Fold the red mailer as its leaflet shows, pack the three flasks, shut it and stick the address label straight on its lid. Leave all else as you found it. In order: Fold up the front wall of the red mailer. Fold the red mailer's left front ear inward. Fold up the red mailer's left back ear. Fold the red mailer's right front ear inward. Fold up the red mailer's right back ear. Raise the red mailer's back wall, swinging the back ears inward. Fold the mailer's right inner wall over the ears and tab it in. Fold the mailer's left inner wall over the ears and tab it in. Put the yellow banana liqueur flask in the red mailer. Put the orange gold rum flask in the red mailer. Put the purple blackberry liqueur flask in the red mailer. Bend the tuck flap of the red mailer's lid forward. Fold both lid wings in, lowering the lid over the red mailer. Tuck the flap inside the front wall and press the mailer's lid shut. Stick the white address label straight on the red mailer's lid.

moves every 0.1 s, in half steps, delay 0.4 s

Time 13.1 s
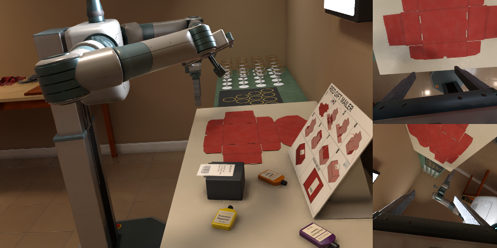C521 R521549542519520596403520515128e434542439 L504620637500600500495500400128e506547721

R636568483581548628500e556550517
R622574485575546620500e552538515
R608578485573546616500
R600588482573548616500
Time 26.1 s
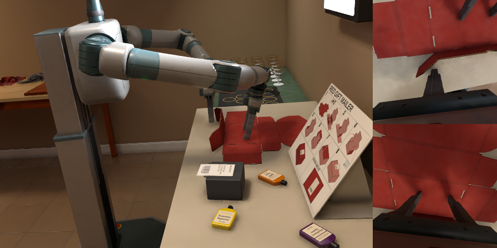C521 R552656610475597503488500401088e526571537 L517654653499599489488489401000e492564738

hold
L502500496
hold
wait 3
L516500518
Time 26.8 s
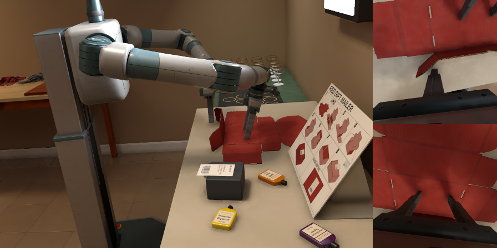C521 R552656610475597503488500401088e526571537 L517654653499599489488489401000e492564737

L535500533500502500500
L551500549
L557500549
L575500538502502498500
L590498520e523492477
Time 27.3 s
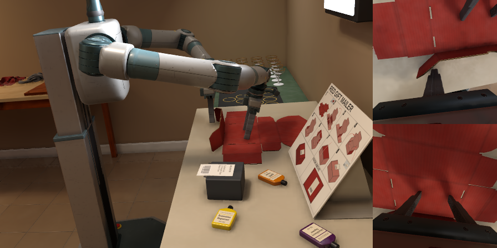C521 R552656610474597503488500401088e526571537 L520654655499599489488489401000e491564738

L600498488e547492451
L597498456
L574498424500500500500
L552498401
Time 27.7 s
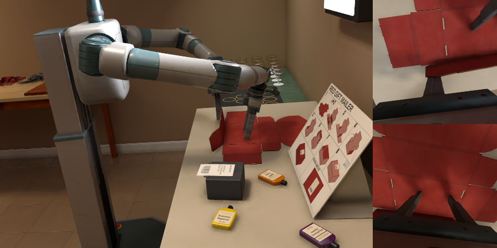C521 R552656610475597503488500401088e526571537 L531655662499599490487489401000e491563739

L518500396
L490500402
L462500419
L448500435e517506470
